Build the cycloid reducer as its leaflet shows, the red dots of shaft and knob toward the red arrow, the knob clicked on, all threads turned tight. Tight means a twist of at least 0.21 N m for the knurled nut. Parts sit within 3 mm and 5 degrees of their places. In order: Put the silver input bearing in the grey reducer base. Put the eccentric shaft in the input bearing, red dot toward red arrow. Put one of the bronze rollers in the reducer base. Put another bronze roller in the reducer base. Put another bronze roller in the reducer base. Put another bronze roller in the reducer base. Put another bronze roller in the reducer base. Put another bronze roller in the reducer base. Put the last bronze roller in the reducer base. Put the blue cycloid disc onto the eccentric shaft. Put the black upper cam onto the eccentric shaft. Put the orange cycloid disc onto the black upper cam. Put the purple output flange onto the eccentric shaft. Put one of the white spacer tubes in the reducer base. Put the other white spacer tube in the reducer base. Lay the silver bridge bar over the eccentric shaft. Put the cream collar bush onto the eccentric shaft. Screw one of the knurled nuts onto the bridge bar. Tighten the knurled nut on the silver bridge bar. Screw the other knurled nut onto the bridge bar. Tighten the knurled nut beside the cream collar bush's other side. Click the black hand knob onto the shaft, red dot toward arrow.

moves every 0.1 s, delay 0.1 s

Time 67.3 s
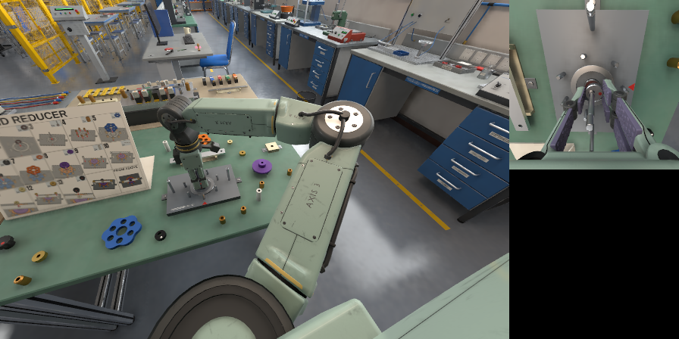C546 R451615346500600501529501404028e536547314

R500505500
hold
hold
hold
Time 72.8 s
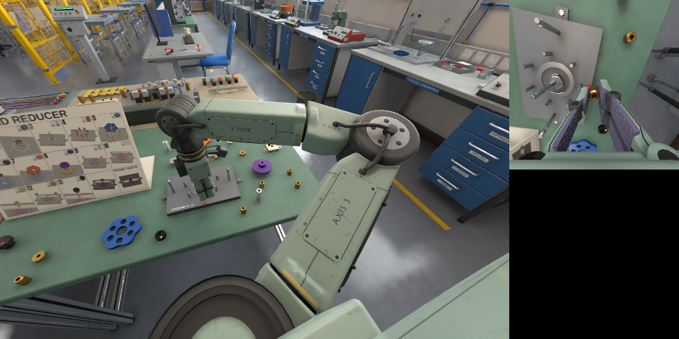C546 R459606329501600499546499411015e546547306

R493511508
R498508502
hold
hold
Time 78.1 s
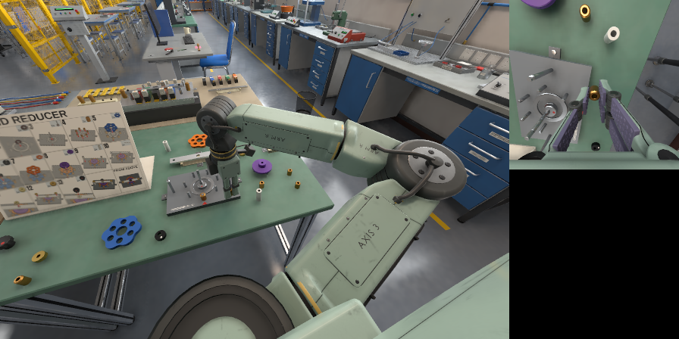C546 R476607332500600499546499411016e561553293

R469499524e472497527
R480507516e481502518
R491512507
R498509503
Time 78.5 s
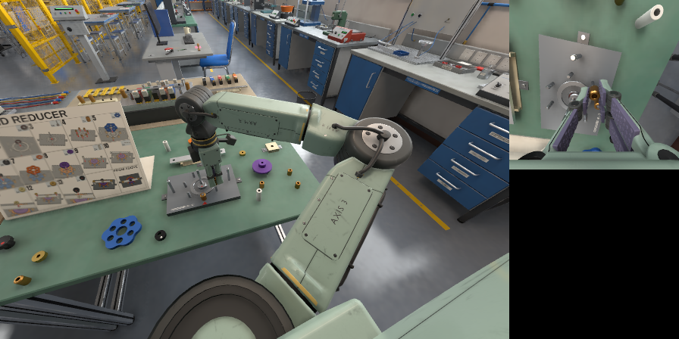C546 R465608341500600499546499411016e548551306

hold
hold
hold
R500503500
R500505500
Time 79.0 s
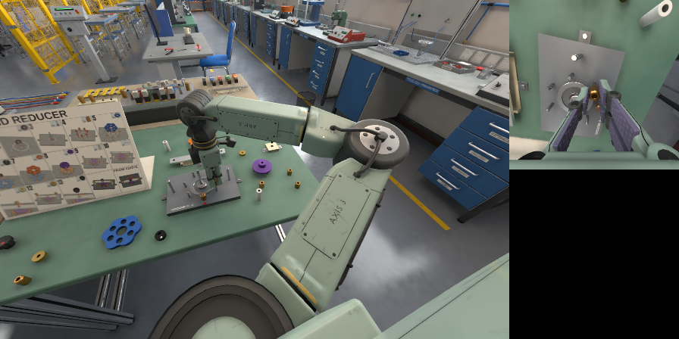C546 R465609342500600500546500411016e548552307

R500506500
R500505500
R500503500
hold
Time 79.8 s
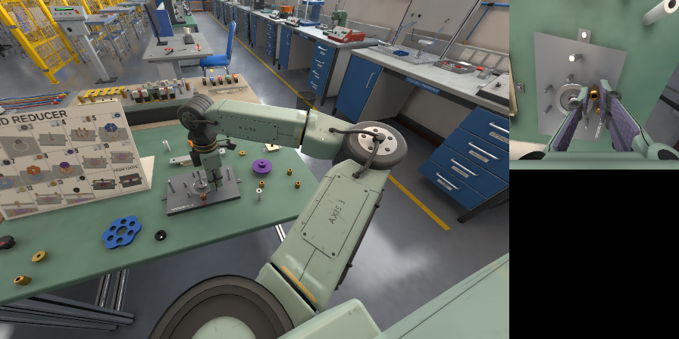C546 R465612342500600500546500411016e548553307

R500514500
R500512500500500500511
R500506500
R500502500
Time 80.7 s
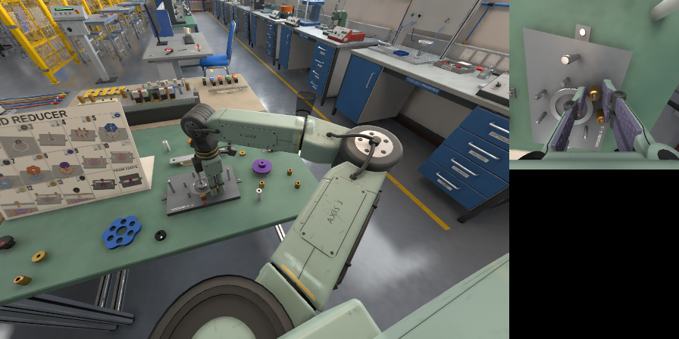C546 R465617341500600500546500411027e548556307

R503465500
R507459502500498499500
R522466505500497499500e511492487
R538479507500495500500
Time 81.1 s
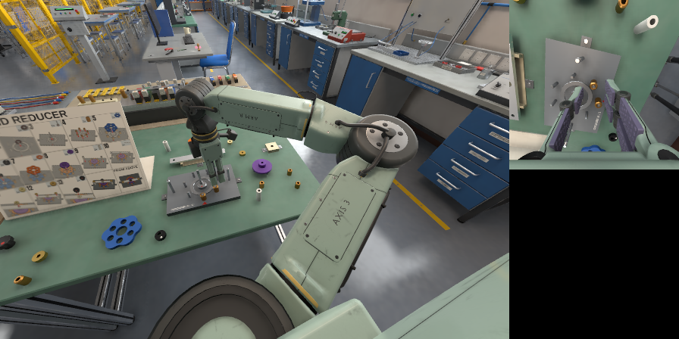C546 R467602342500600500549500413036e549549305

R548492509500494500500
R552502509500493500500
R550510509500493500500
R547514509500494499500
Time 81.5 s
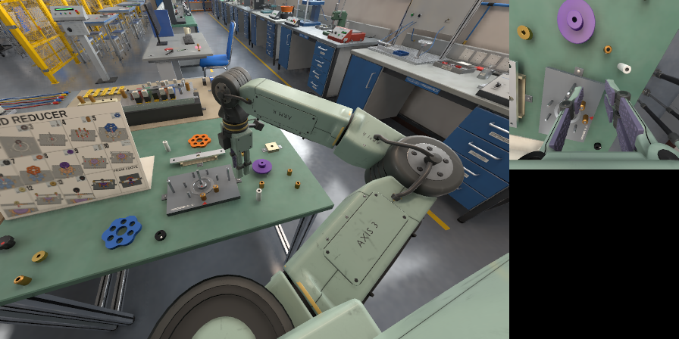C546 R488599346499600500557501418036e559552294

R540520507500496499500
R530525505500498500500
R516523503
R506517502500500499500
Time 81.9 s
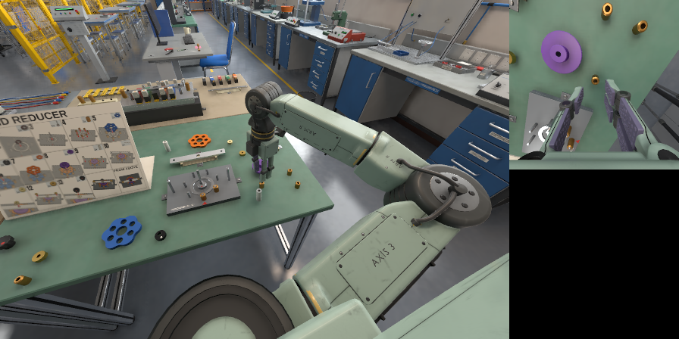C546 R504608348499600500561501421036e567559286

R502509501
R500503500
hold
hold
R499506500
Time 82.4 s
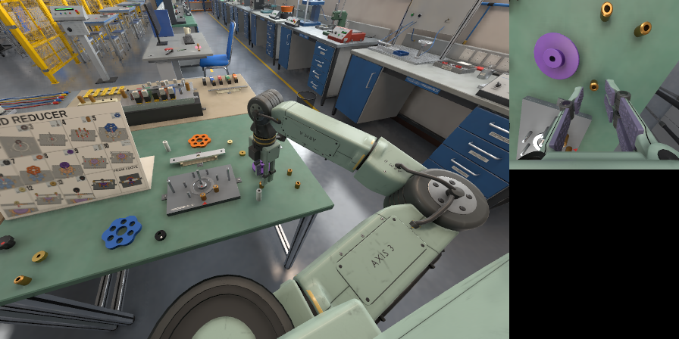C546 R505612349500600500561500421036e568561285

R499513500e501509501
R499517500e501513502
R499517499500500500472e501511501
R500516499e501508500
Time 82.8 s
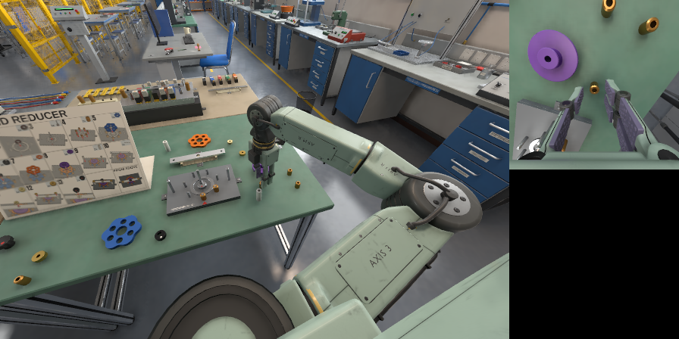C546 R504617349500600500561500421036e568564285

R500511500
R500506500
R500502500
hold
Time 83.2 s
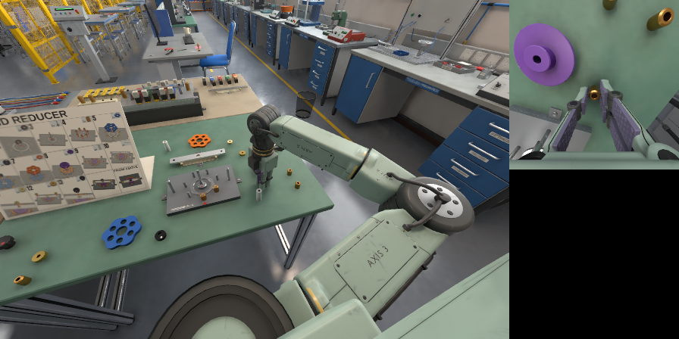C546 R504622349500600500561500421016e569567285

hold
hold
hold
R499489500
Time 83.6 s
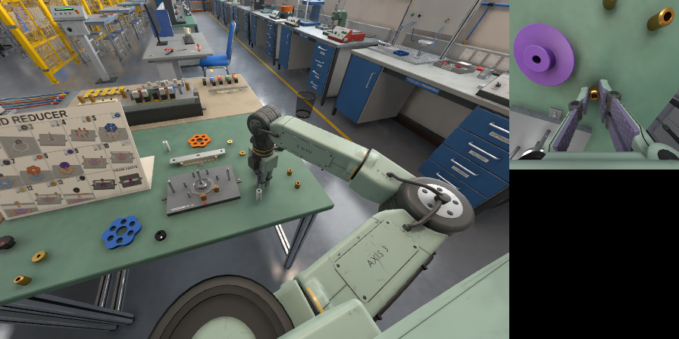C546 R504622349500600500561500421015e569567285

R496477501
R489466502500503500500
R479459503500506500500
R467461504500508500500
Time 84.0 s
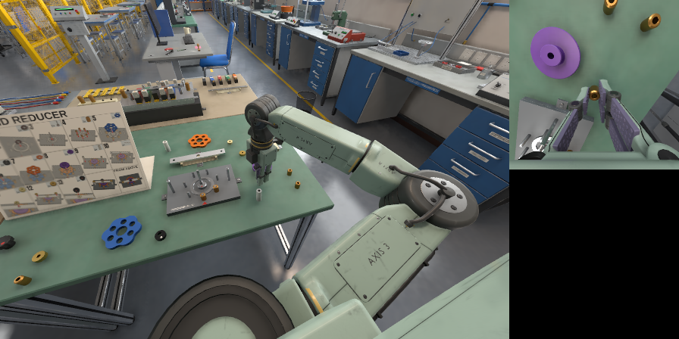C546 R503615349500600500561500420015e567562287

R458467505500510500500
R453476506500512500500
R450483507500513500500
R449493506500512501500
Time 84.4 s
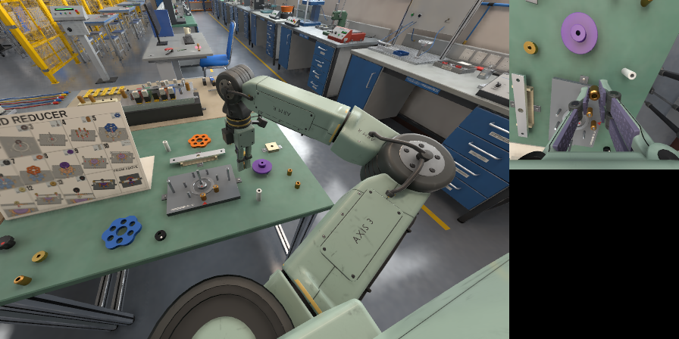C546 R485598351501600500547500412015e556551298

R451503506500510501500
R467519504500507500500e479506520
R483532502501505501500
R494531501
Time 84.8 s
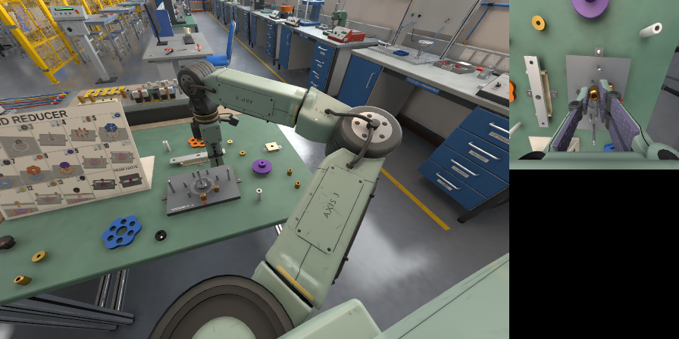C546 R465600354501600500533499405015e543548309

R499521500
R501510500500500500500
R501503500
hold
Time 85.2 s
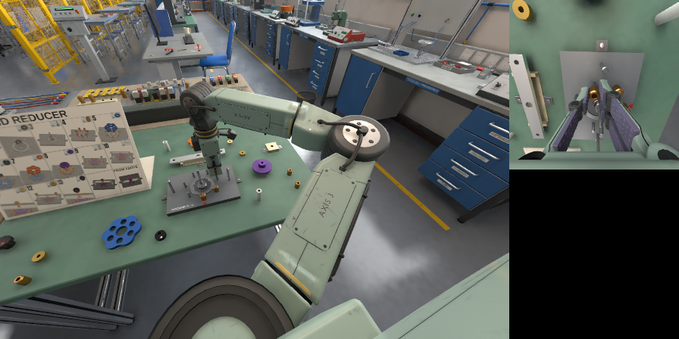C546 R464610354500600500530500405015e543552311

hold
R500502500
R500505500
R500506500
R500505500
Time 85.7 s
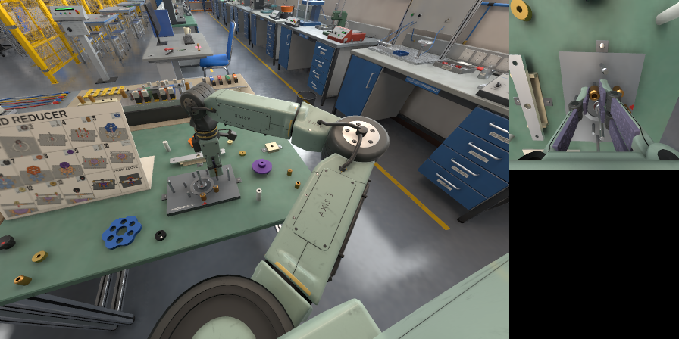C546 R464611354500600500530500405015e543553311

hold
hold
hold
R500506500
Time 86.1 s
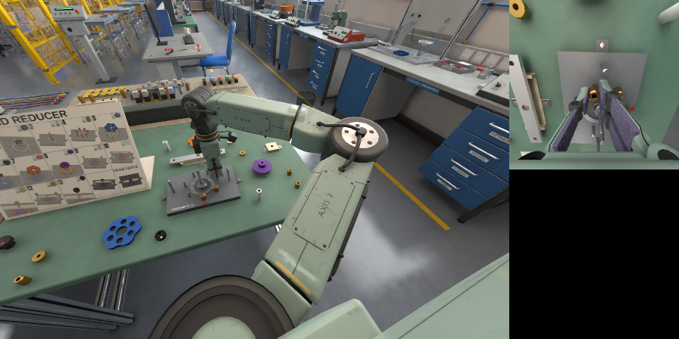C546 R464612354500600500530500405015e543554311

R500513500
R500514500
R500511500500500500511
hold
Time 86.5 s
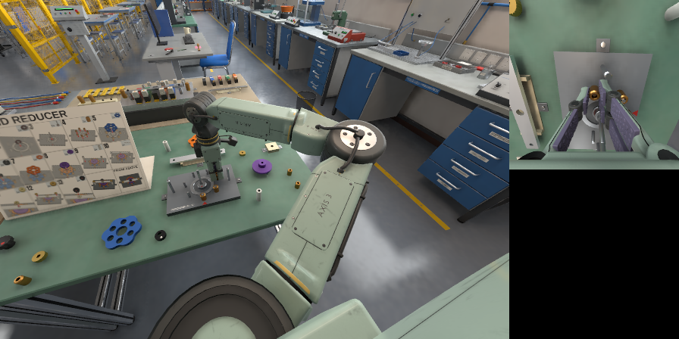C546 R464616354500600500530500405015e543555311

R500502500
hold
hold
hold
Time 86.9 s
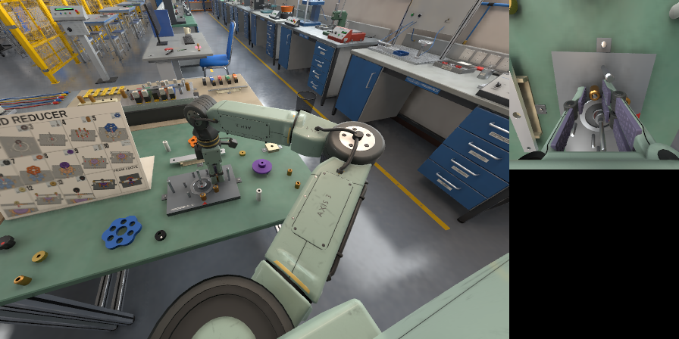C546 R464618354500600500530500405026e544556312

R500490500
R500478500
R500466500
R503459500500500500509
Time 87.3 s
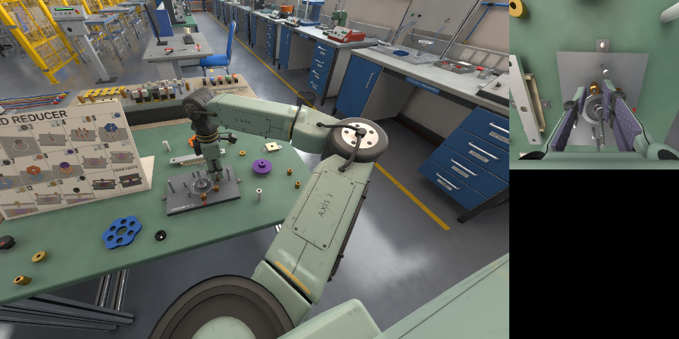C546 R464611354500600500530500405026e543554311

R515463503500499500500e505487491
R528472505500498500500e514495487
R539487506500496500500
R547499507499494500500
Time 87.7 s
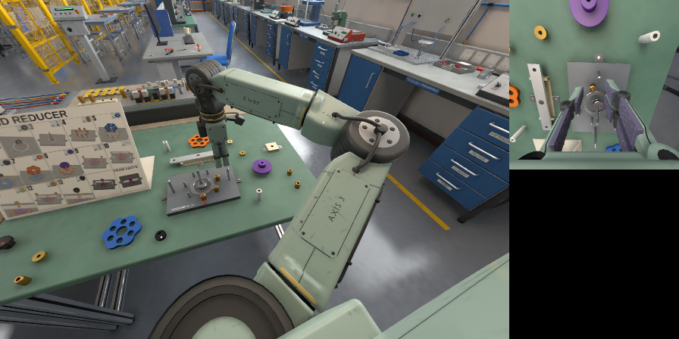C546 R472597355500600501533501405035e546548307

R550505508499492500500
R550505508500491499500
R549505508500491499500
R548505507500491500500
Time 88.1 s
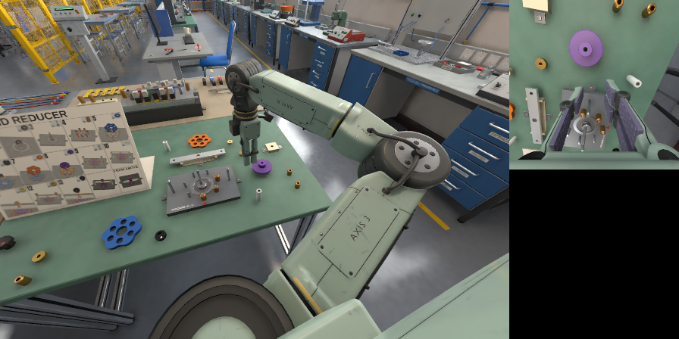C546 R494598359500600500544500410035e557552297

R549505507500491500500
R550505508500491499500
R549508508500492499500e512503482
R546511507500493499500e510498482
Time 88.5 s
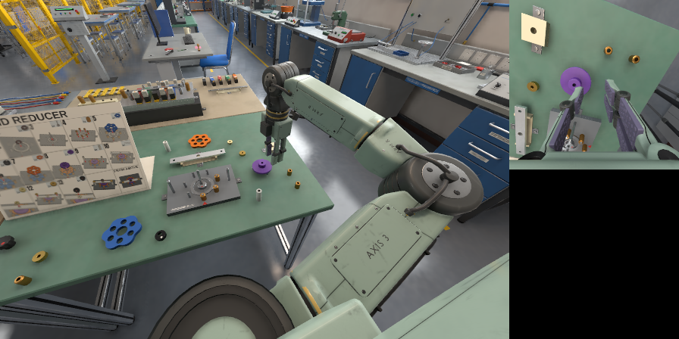C546 R516601362500600500556500417035e565556289

R538516506501495499500e509503486
R528522505e508511491
R516522502500499500500e505509495
R506516501e503507497
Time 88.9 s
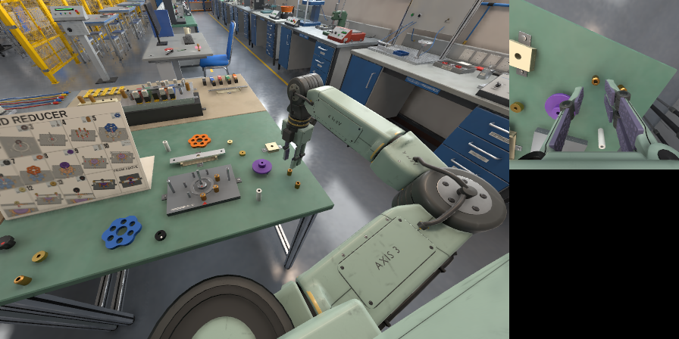C546 R531609364500600500561500421035e569558283

R502508500
R500502500
hold
hold
R499507500
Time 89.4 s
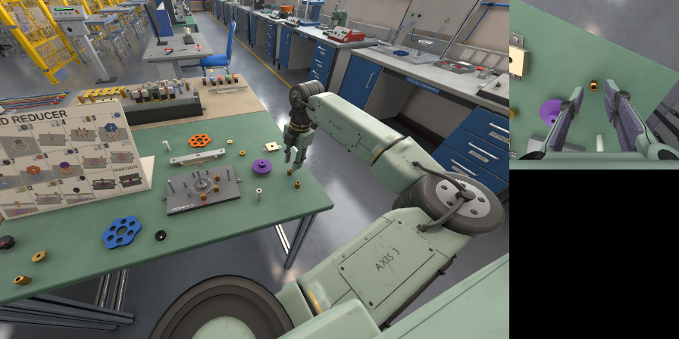C546 R532612364500600500561500421035e569560282

R498513499
R498517500
R500518500500500500473
R500515500
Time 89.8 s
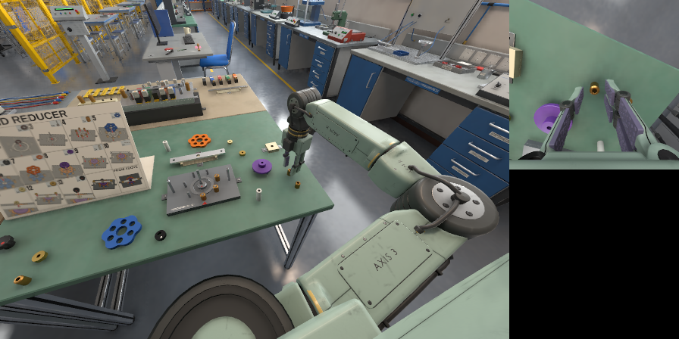C546 R532617364500600500561500421035e570562282

R500511500
R500506500
hold
hold
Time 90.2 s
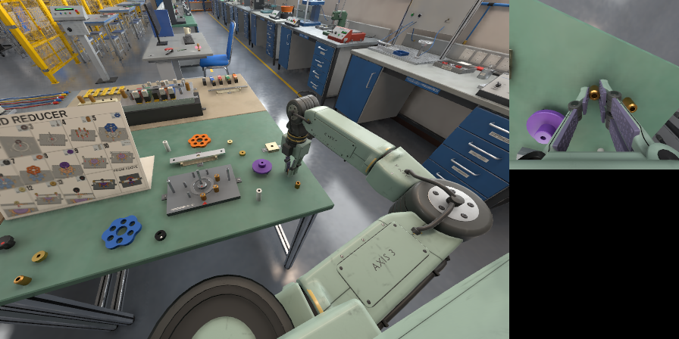C546 R532622364500600500562500421016e570564282

hold
R499491500
R495480500
R486469499
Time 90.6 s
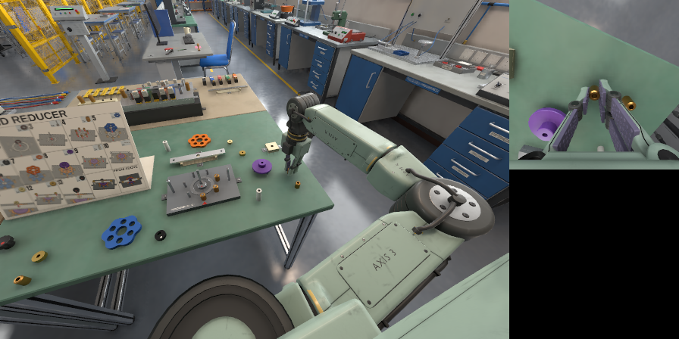C546 R531619364500600500561500421016e570564282

R476465499
R465469499
R457476498
R452482498
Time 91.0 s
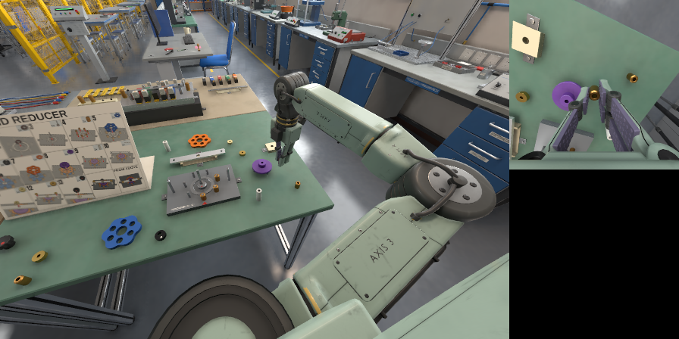C546 R519605364500600500561500421016e566556286

R452488498
R451492498e481495523
R450494498
R450495498
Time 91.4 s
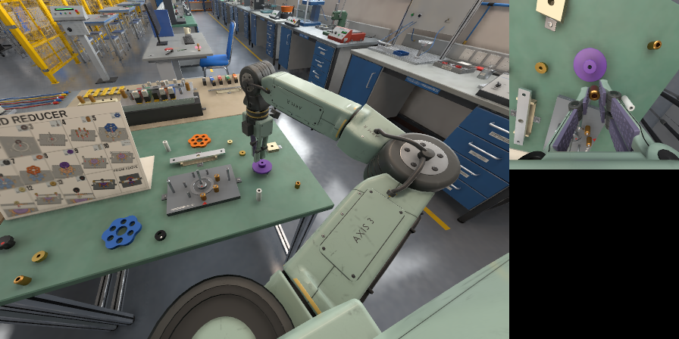C546 R497600363500600500561500421016e559551295

R449495498
R449495498
R450496498
R449501497
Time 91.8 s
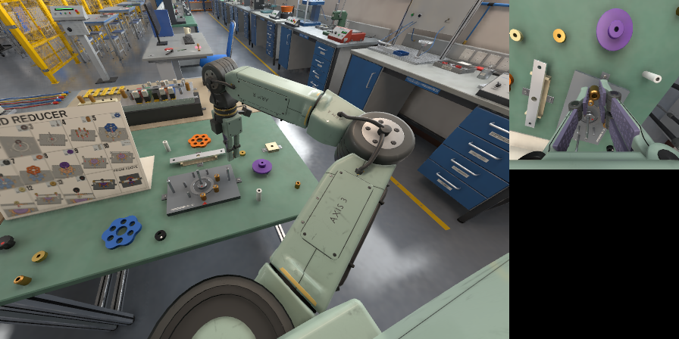C546 R475598362500600500561500421016e547548306

R453508498
R461517499
R473524499
R485523499
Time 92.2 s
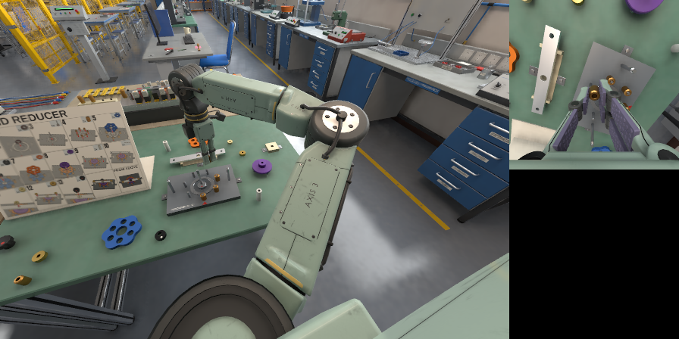C546 R456603361501600500561499421016e534548315

R495517499
R499508500e501508502
hold
R500500500
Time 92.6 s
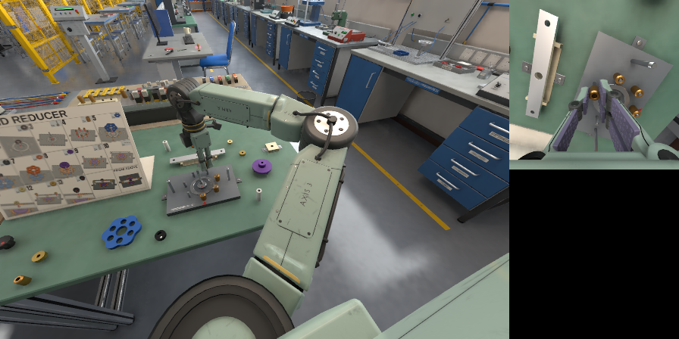C546 R453609361500600500562500421016e532551317

hold
hold
R500502500
R500505500
R500506500
